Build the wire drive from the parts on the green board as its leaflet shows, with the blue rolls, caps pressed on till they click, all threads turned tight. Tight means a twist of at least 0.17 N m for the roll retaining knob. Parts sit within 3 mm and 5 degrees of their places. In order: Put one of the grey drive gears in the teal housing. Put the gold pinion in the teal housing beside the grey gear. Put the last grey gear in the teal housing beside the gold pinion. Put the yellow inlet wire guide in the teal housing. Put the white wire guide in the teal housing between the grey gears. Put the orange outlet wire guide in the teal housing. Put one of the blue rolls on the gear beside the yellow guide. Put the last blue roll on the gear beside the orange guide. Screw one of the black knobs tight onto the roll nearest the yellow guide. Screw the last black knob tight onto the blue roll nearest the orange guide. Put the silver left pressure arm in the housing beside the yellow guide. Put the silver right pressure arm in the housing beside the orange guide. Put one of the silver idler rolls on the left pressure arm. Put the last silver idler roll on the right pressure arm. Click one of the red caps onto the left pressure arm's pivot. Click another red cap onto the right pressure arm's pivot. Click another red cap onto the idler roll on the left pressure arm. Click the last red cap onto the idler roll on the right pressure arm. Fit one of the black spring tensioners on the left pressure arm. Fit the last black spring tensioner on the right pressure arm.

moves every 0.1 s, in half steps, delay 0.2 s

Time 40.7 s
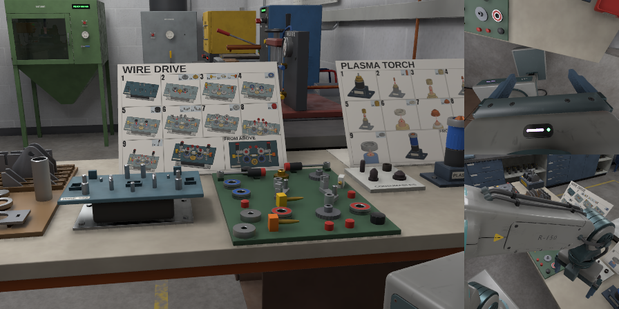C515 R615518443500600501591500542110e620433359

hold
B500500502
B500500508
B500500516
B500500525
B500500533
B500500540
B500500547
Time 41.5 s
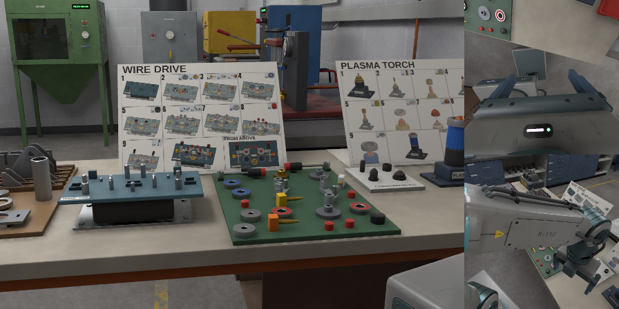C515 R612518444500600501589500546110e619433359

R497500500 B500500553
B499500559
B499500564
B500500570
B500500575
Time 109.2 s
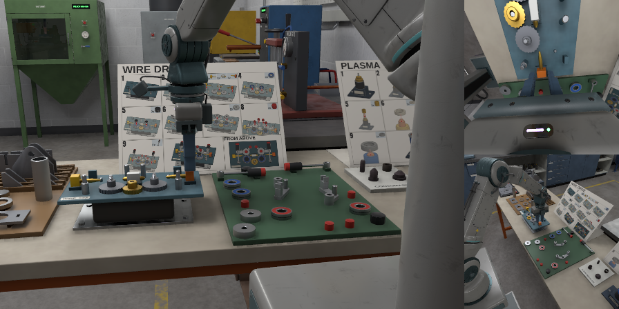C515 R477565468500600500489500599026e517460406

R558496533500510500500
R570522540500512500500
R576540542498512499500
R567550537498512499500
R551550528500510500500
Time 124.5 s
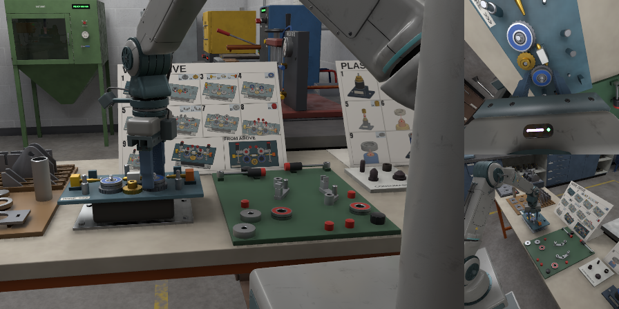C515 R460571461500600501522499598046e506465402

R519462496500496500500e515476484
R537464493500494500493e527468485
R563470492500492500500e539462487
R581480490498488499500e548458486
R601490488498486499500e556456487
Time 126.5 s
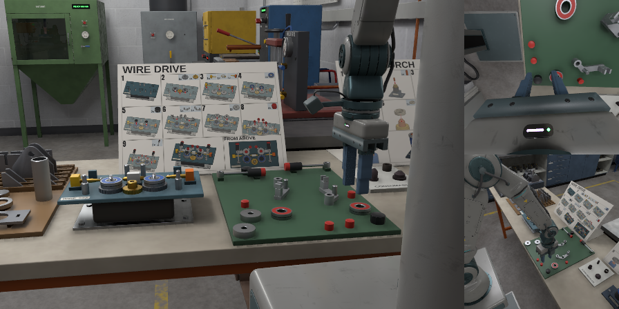C515 R555572449499600500474500597039e554442397

R516514498498498499500
R506508500
hold
R500502500
hold
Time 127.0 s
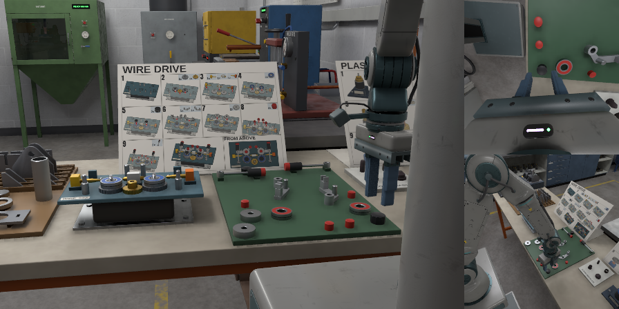C515 R564576448500600499470500595039e558444401

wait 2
R502508501
R502518501
R502532501
R502538501
R500534500
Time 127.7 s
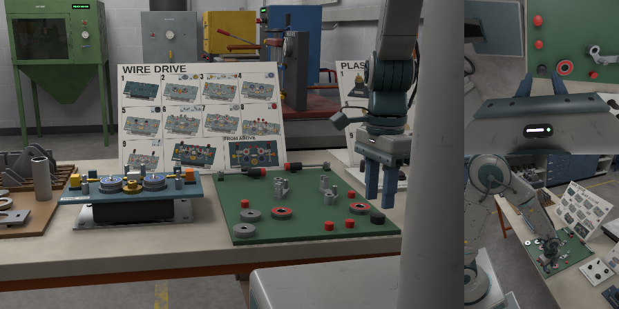C515 R564578448500600500470500595039e558445403

R500522500
R500512500
R500504500502500501476
hold
R500500500500500500500
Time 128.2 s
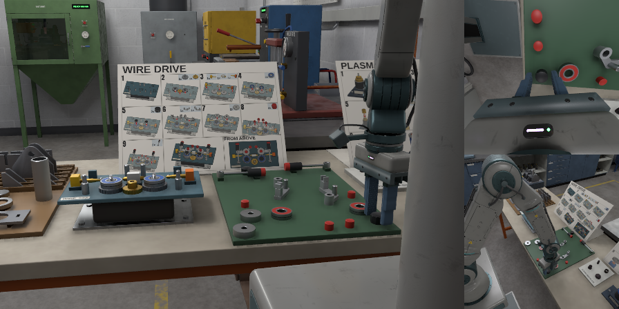C515 R564585448500600499470500595039e559448409

hold
R500500500
hold
hold
hold
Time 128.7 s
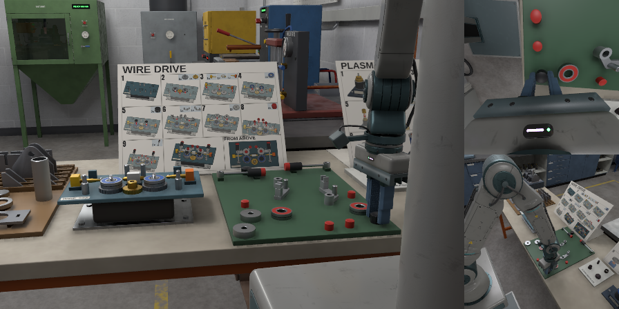C515 R564585448500600500470500595024e559448409

R498492499
R494482500500496500500
R482476502500490500500
R466472504500484500500e476486478
R447468505500476500500
R427462506500468500500
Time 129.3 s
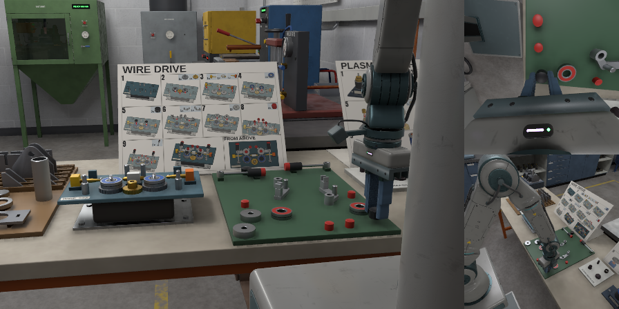C515 R562582448500600500467500594024e558447406

R405464506500458500500
R387468510500450500500
R376470510500444500500
R371470513500440500500
R369470512501440503500
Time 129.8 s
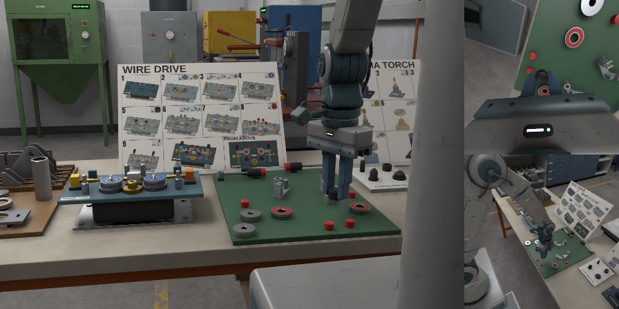C515 R541573450500600500438500579024e550443399

R367472511501440503500e459510501
R369472512500440500500
R367474511500440500500
R367476511499440502500
R367480511501440503500
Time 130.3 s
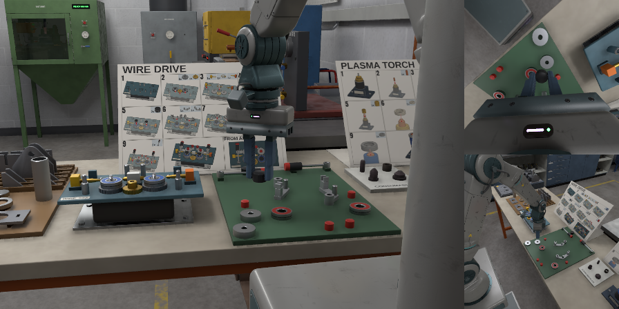C515 R506566453500600500406500535024e539445399

R366486513502440501500
R365492512500440500500
R367496511500440500500e435554531
R372502511501442503500e434558526
R388504508501448503500
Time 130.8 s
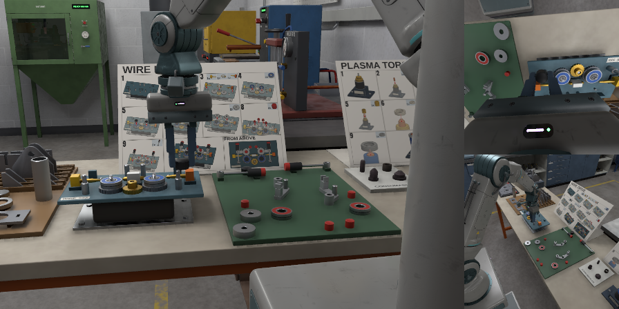C515 R471561456500600500402500480024e526455407

R409506508502458501500
R435506507502470501500
R454506504499480502500
R476506501499490502500
R491506501500496500500
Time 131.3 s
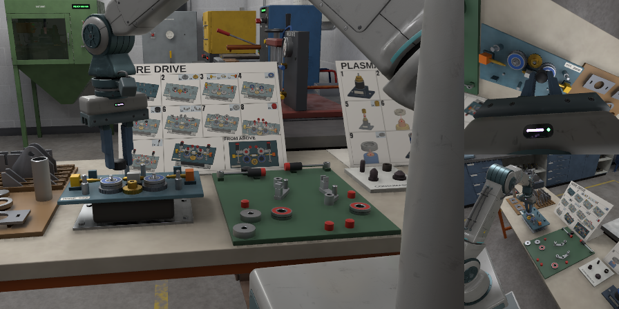C515 R444562458500600501419501441024e512469412

hold
hold
hold
hold
hold
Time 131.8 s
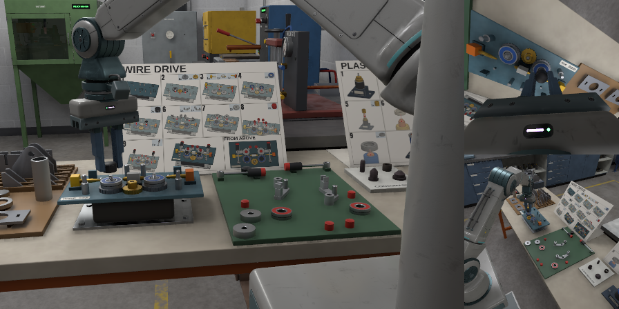C515 R441563458500600501422500437024e510472413

R502504501
R502508501
R502512501
R500514500
R500512500
R500508500
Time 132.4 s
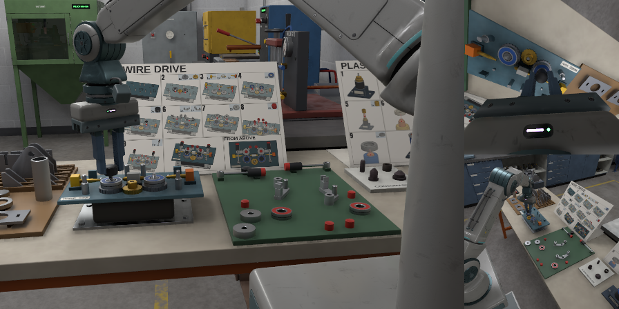C515 R441565458500600501422500437024e510473414

hold
R502504501500504500500
R502504501500530500500
R502504501502560501500
R502504501502588501500
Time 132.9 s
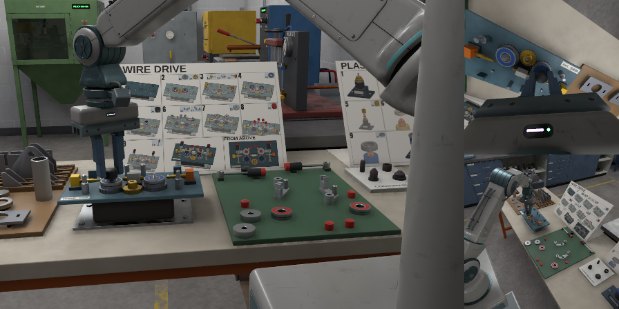C515 R441566458500600501420500439024e509473414

R502504501500606500500
R500504500500614500500
R500504500500616500500e477496472
R500502500499616502500
R500502500499616502500
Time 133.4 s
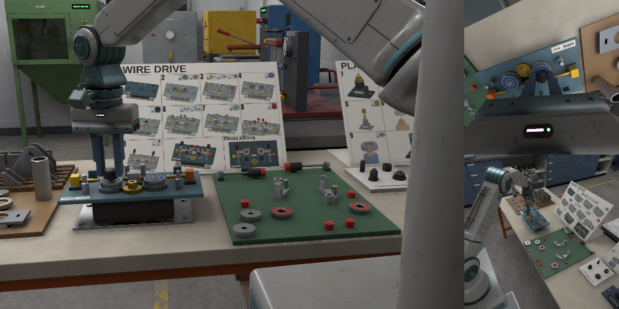C515 R441566458500600501402500521024e506472410

R500502500502616501500
R502502501502616501500
R502502501502616501500
R502502501500614500500
R501502503500614500500e476508474
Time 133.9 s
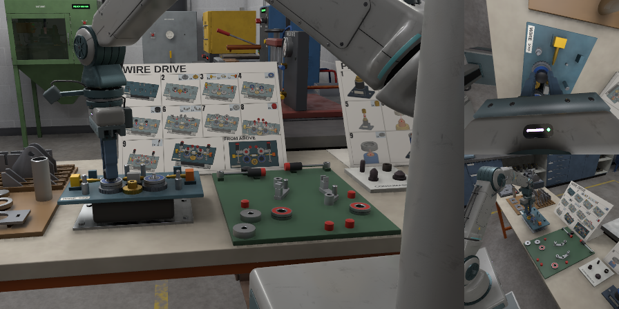C515 R441566458499600501470499595024e500472404

R499502502502614501500
R499502502502614501500
R499502502500616500500
R501502503500616500500
R501502503502614501500
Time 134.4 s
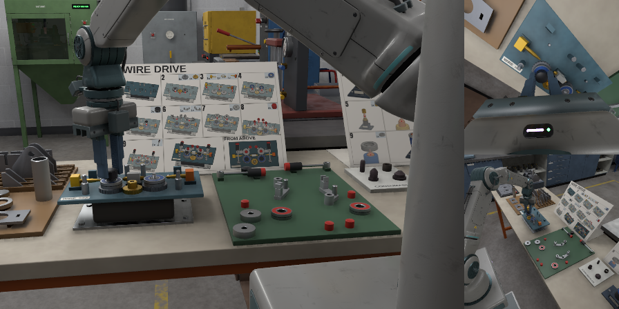C515 R441566458500600501567500574024e495473397

R501502503502614501500e476512474
R501502503502614501500
R501502503502614501500
R501502503501616503500
R501502503501616503500
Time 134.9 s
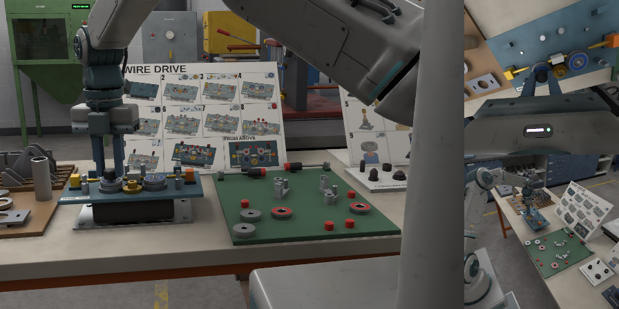C515 R441566458500600501598500479024e489476391

R501502503502614501500
R501500503500614500500e476522478
R501500503502614501500
R501500503502614501500
R501500503500614500500
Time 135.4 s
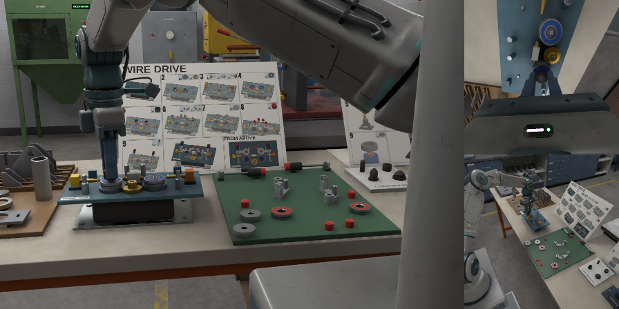C515 R441566458500600500541500409024e484480387

R501500503502616501500
R501500503502610501500
R501500503500586500500
R501500503500560500500e489516489
R501500503500546500500
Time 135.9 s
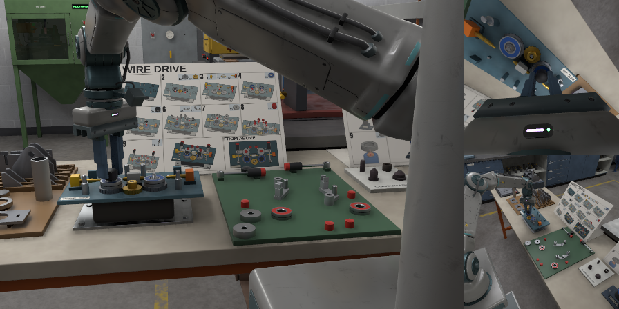C515 R441567458500600501436500423024e480484383

R501500503500544500500
R503502503500544500500e477540481
R505502504500538500500e457584466
R505500504502528501500e449620465
R506500507503518499500e457648479
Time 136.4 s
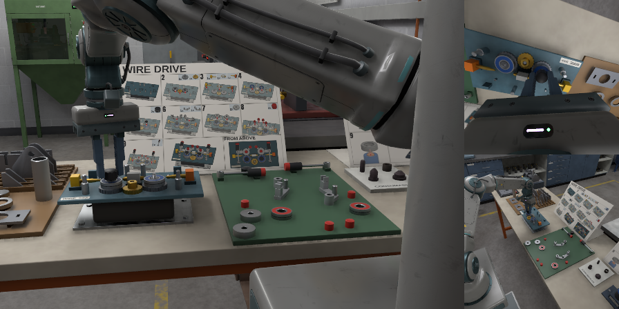C515 R441567458499600500410499457024e477490380

R500498500e473636487
Re490572494
hold
hold
R500500500500498500510
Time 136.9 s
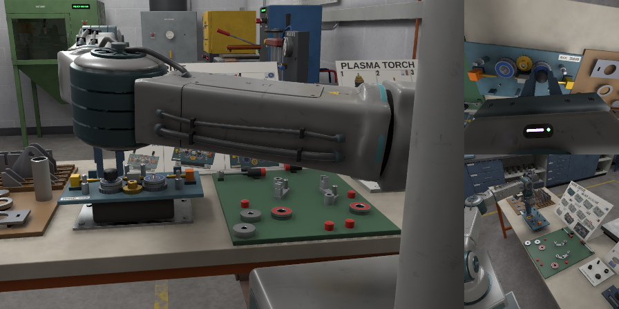C515 R441567458499600500405500467024e468518375

R500500500500500500509
R500500500
hold
R500500500503482499500
R502500501503454499500e498504499
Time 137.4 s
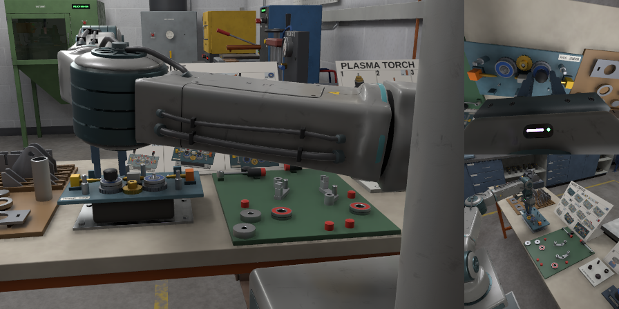C515 R441567458499600500405499467033e468518375

R500498500500424500500
R502500501500402500500e500502500
R500500500500388500500
R500500500501384498500e501500498
R500498500501384498500e500500500
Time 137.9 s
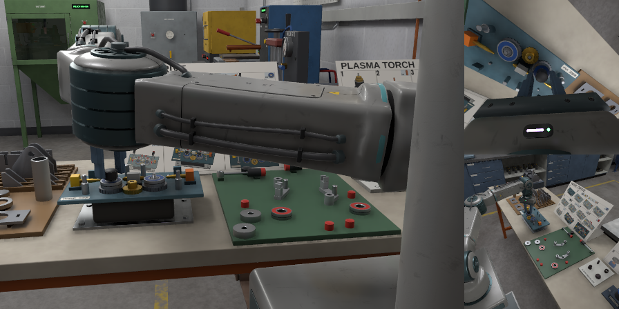C515 R441567458499600501441500419033e468518375

R502500501500386500500
R500500500500384500500e500498500
R500500500500384500500
R501500498501384498500e499498502
R501498498501384498500e499498502
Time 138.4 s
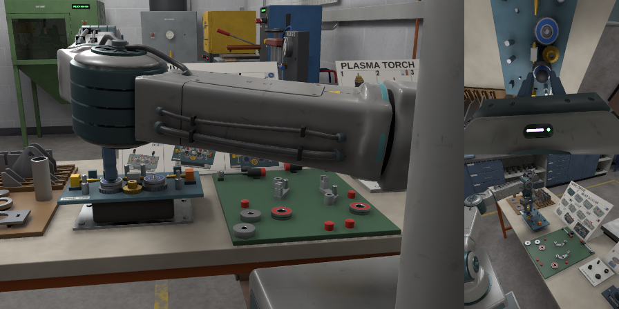C515 R441567458499600501541501409033e468518375

R500498500500384500500e500502500
R500498500500386500500
R502500501500386500500e501500498
R500500500501384498500
R500500500501384498500e501500498
